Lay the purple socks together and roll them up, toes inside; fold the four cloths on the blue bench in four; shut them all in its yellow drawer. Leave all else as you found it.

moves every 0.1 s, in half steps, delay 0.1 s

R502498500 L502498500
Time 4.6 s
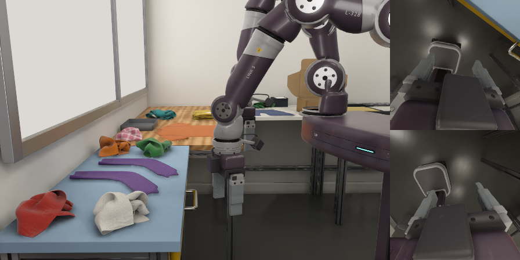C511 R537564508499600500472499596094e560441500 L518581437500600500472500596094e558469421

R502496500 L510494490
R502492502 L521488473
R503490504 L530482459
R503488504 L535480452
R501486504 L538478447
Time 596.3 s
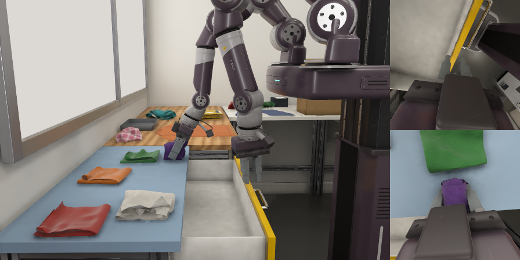C511 R478581545453588498496500600046e523463546 L540580474507599510598491518023e524455472

R502498500500500500497
hold
R500498500500500500497
hold
R502498500500500500497
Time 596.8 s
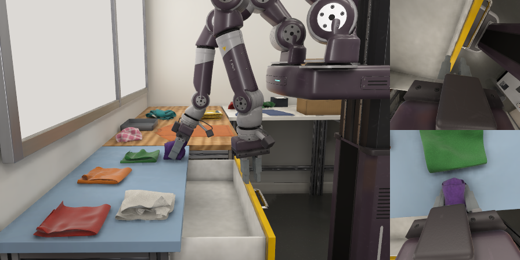C511 R478581545453588498496500600041e523463546 L540580474507599510598491518023e524455472

hold
R502500498500500500497
hold
R502498500500500500497
hold
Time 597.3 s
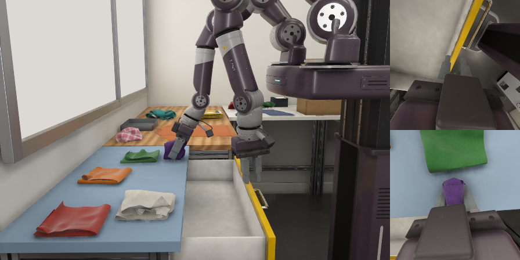C511 R478581545453588498496500600034e523463546 L540580474507599510598491518023e524455472

R502498500500500502497
hold
R502498500500500500500
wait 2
R500500498
hold
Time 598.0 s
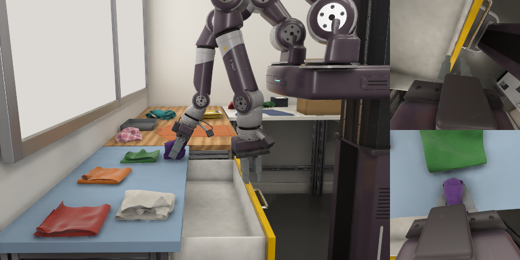C511 R478581545453588498496500600031e523463546 L540580474507599510598491518023e524455472

hold
R502498500
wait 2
R502494500
R502488500
R504482500500500500497
R506480498502500500496
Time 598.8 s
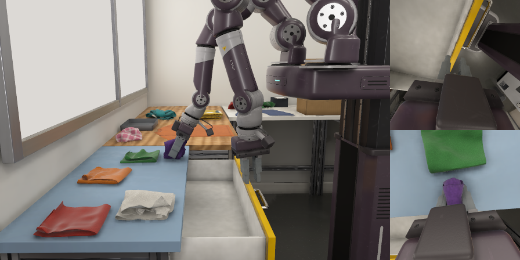C511 R478579545453588498496500600031e523462546 L540580474507599510598491518023e524455472

R504480498502500500509
R504482500
R504484500500500500497
R504488500
hold
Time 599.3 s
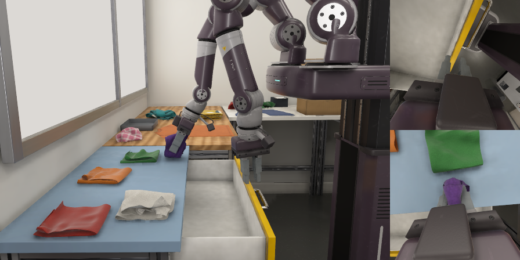C511 R479575545453588499496500600027e525457546 L540580474507599510598491518023e524455472

R502498500500500500497
hold
hold
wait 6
R510484494 L492494492500492502507
R520472490 L480488484500484506500
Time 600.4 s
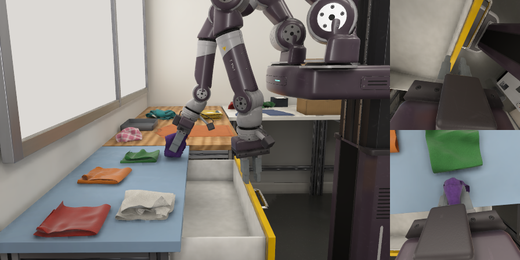C511 R479574545453588499496500600025e525456545 L539580474507599510598491519023e524455471

R532468481500502502500 L470482479500476508500
R542472475 L464480477498470510500
R547482469 L460480475498468510500
R549494467 L460478475498468510500
R551500465 L460478475496468512500
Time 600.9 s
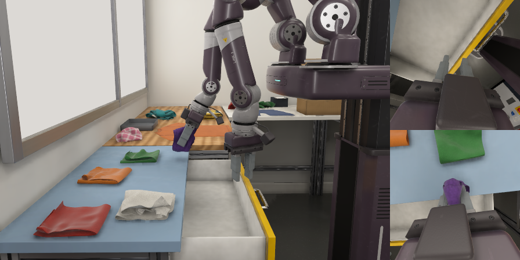C511 R489568538452588499497500600025e531449540 L530575468497599510590499543030e524449462

R551502465500502500500 L460480475496468512500
R551502465 L458480477498468510500
R549506465 L456482479498470508500
R541514461 L452484481498470502500
R533522457 L446486483498468498500
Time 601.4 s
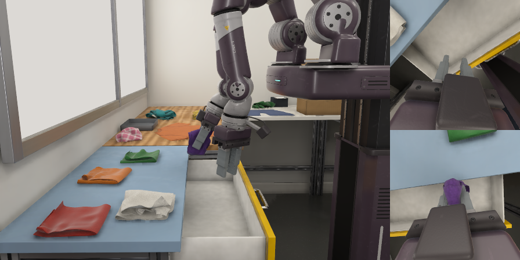C511 R502569529452588500499499600025e535450529 L518570461486599506573506568030e525444458

R525528456 L442488483498466496500
R519534456 L442490485498466496500
R515536456 L442488485500466494500
R515536454 L442488487500468494500e492498490
R515536456 L442488485498468496500
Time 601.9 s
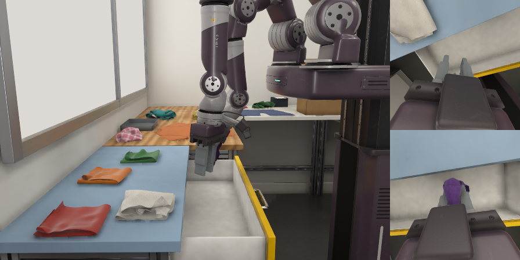C511 R508579516452588500499500600025e537460516 L501567457490599501548504587030e521442455

R515538458 L442488485498468496500
R511540458 L444492485498468496500
R507544464 L444500487500470496500
R501548468 L440508489498474498500
R499552472 L440516491496476500500
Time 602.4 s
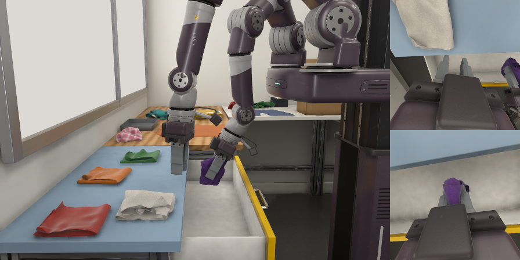C511 R510591505452588500499500600025e540472506 L485566453494600498521503598030e517447453

R500552474 L442522491496478502500
R500550474 L446522493496480502500
R500538480 L456518495496484502500
R500526488 L470512497498490502500
R502512494 L486504498
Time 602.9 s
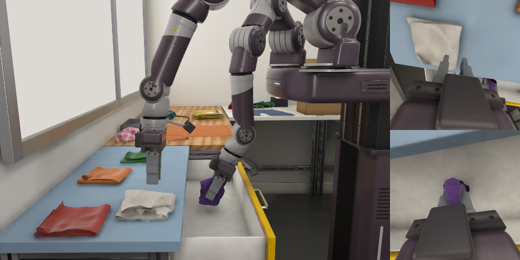C511 R510604498453588499498500600025e541484502 L471572451495600494503506600030e511457453

L498500500498498502500
L502498502
hold
hold
hold
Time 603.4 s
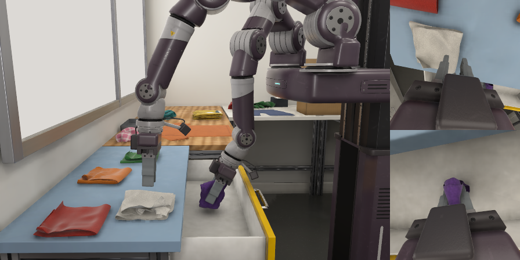C511 R510605497453588499498500600025e541485502 L470572451495600493501507600030e511457453

R500498502
hold
R500498502
L502498504
hold
hold
L502498500
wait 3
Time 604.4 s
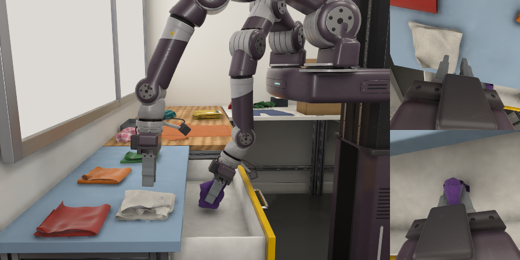C511 R509605498453588499498500600025e541485502 L470572451495600493501507600030e511457453

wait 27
R496504500
R490510498
R482512496
R476512496500500500500
R472508501
R468504501
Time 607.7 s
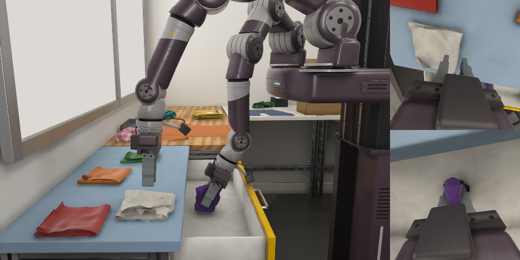C511 R505608497454589499498500600025e537488503 L470572451495600493501507600030e511457453

R468504501 L502498502
R470500501
R478498500
R484498502
hold
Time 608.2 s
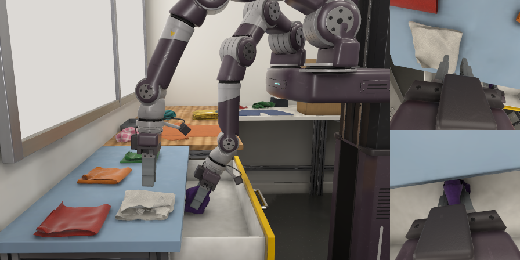C511 R497609497453588499498500600025e533489505 L470572451495600493501507600030e511457453

hold
hold
hold
hold
R500504500
R500508500
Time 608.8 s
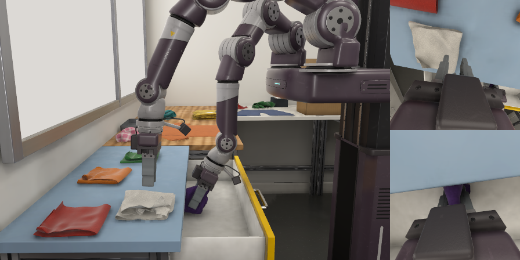C511 R496609497453588499498500600025e533490505 L470572451495600493501507600030e511457453

R502508500
R500506500
R500508500
R502510500
R502510500
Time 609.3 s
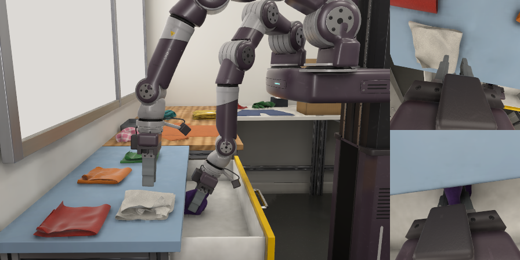C511 R496612497453588499498500600025e533493505 L470572451495600493501507600030e511457453

R502508502
R502498502
hold
hold
hold
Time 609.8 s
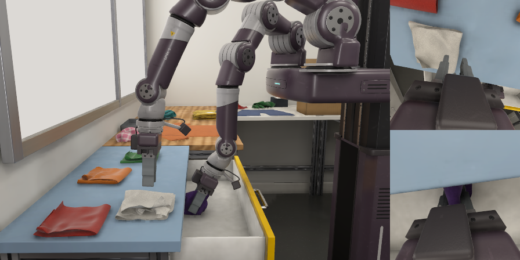C511 R496612497453588499498500600025e533493505 L470572451495600493501507600030e511457453

hold
hold
R502498502500500500520
hold
R502496502
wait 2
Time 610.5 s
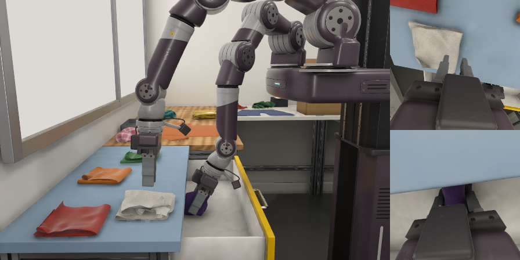C511 R496612497453588499498500600045e533493505 L470572451495600493501507600030e511457453

hold
hold
R500498500500500500522
hold
R502498502
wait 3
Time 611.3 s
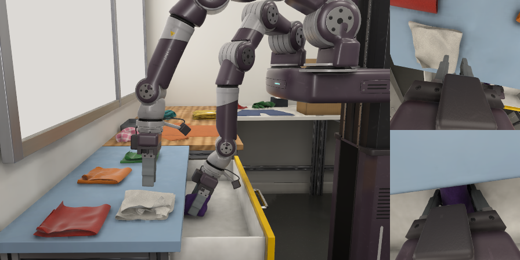C511 R496612497453588499498500600067e533493505 L470572451495600493501507600030e511457453

hold
hold
hold
R502498500500500500526
hold
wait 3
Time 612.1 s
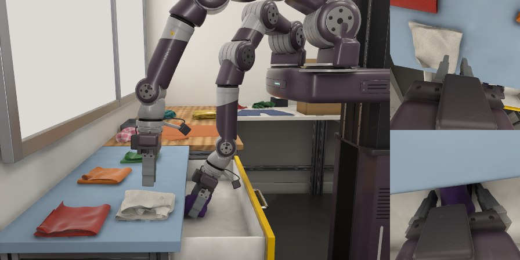C511 R496612497453588499498500600093e533493505 L470572451495600493501507600030e511457453

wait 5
R508486502
R516472502
R524460502
R530452501
R532450503
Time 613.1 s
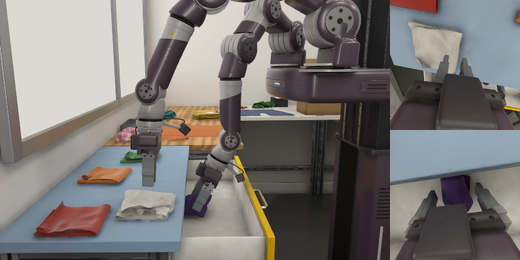C511 R501604497453588499498500600093e536484504 L470572451495600493501507600030e511457453

R532452505
R532452509
R532454511
R526464510
R518476508500500500500
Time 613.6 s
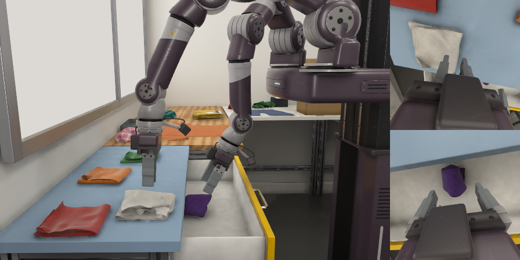C511 R509592499453588499498500600093e540472503 L470572451495600493501507600030e511457453

R510488506
hold
hold
hold
R502498500
Re484498484 Le502502500
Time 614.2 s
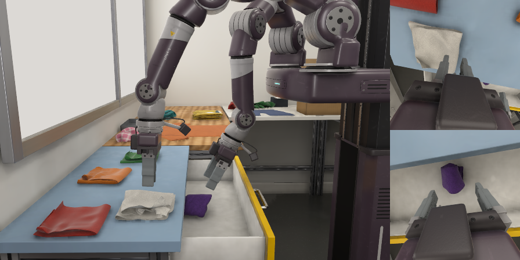C511 R510591499453588499498500600093e541470503 L470572451495600493501507600030e511457453

Re470498475
hold
hold
hold
hold
hold
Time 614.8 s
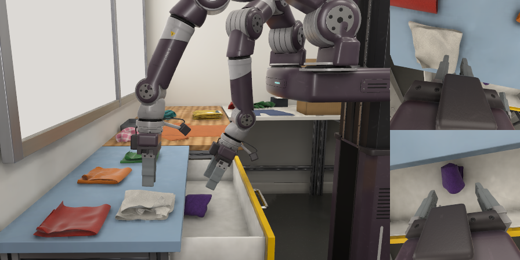C511 R510590499453588499498500600093e538470500 L470572451495600493501507600030e512457453

Re463500469
R500498500
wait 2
R500484512504492498494 L502498500500500500510
R498470522508484494500 L502500500
R495462534510478490500 L500500500
R493454540512474490494 L500500500
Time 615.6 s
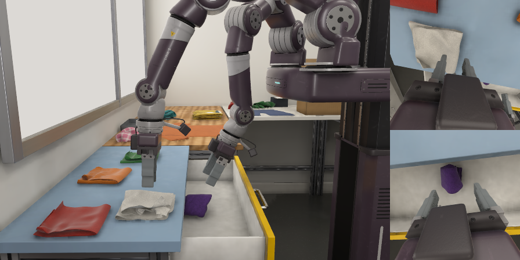C511 R509586502456590499490496599087e535464505 L470573451495600493501507600040e511458453

R493450542514472490500 L500500500498502500500
R491452542516470490494 L502500500
R485458542514470490500 L502500498
R479466542514470490494 L500502498
R471476541512468490500
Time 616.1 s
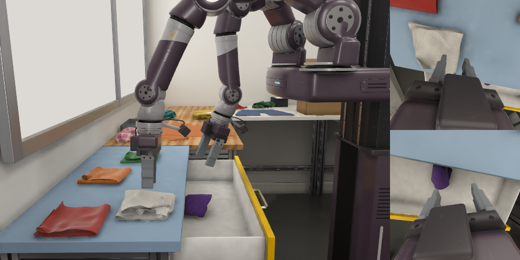C511 R506574514465594499462487592069e529450517 L470573450495600492502508600040e511459453

R465484539510468490494 L500500500
R463488539508468492500 L502500498500502500500
R461490539508468492494 L502502498
R461492537508468492500 L502502498
R461492537508470492494 L500500498
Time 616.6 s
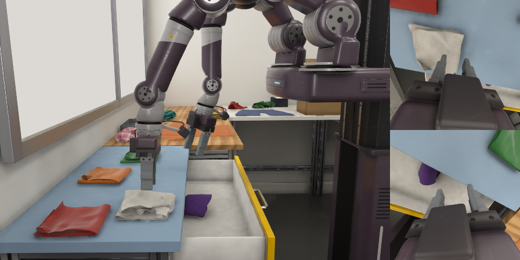C511 R495570524474597498435484574057e522446530 L469574450495600492503508600040e511459453

R461492537508470492500 L500500498
R459490539508468492494 L502502498
R461490539508468492500 L502502498498502498500
R463492535508468494494 L500502498
R469496529506474494500
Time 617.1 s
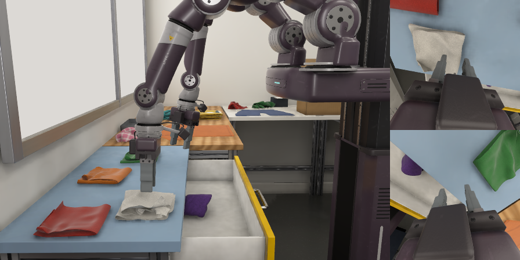C511 R484568534483598498414486550039e514445539 L469575449496600492504509600040e510460453

R474500524506480496500
R478502524506482498500
R470506523504480498500 L504500498
R456514525502474496500 L502502498
R447522529500468496500 L500502498
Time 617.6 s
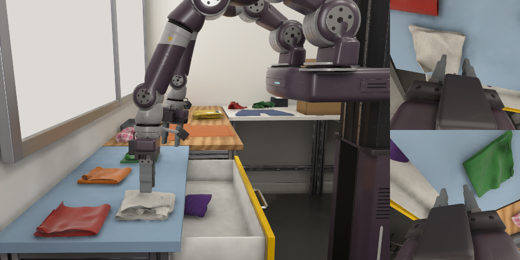C511 R475569541487599499405488530039e510450543 L469576449496600492504509600040e510461452

R445528529500466496500 L500500498500502500500
R450526525500468498500
R462518519500476500500 L502500500
R478510510500486500500
hold
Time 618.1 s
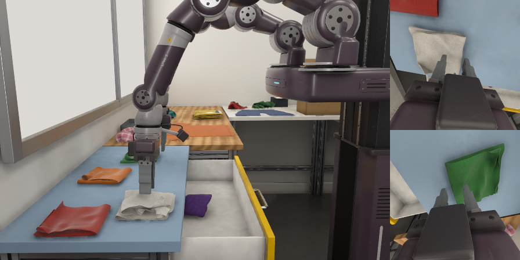C511 R462576548492600496400492503039e506461548 L469576448496600492505509600040e510461452

hold
R500498500
R500498500
hold
hold
hold
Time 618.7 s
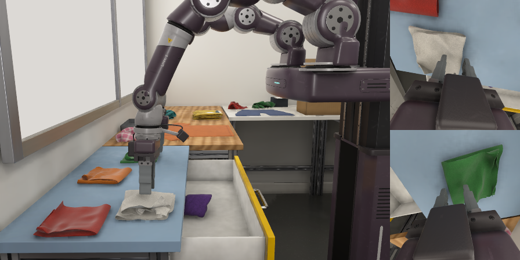C511 R461576548492600496400492502039e506461549 L469576448496600492505509600040e510461452

hold
hold
R504498500
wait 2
R502502498 L502504498
R502508498 L502510498
R500514498 L504514500
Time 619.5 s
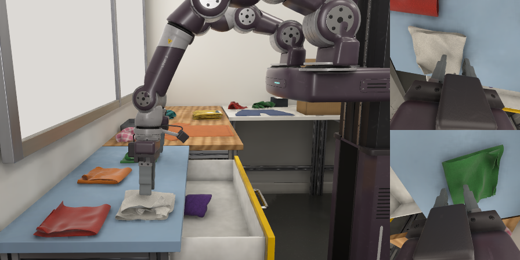C511 R462577548492600496400492502039e506462548 L469578448496600492505509600040e510462452

R500516496 L504516500
R502514496 L504514500
R502508498502500502500 L504508500
hold
R504500500 L502500500
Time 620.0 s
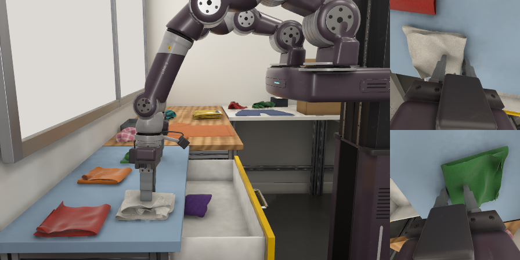C511 R461581547491600497400491502039e505465548 L469581448496600492505509600040e510465452

hold
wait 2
R502502500 L502502500
R502506500 L502506500
R500506500 L502506500
R500504500 L502504500
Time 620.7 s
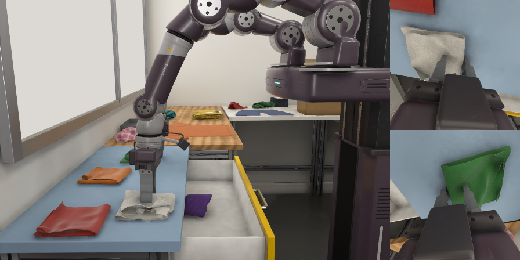C511 R462582547491600497400491502039e505466548 L469582448496600492505509600040e509466452

R502502500 L502504500
hold
hold
hold
R500502500500500500497 L502504498498500500497
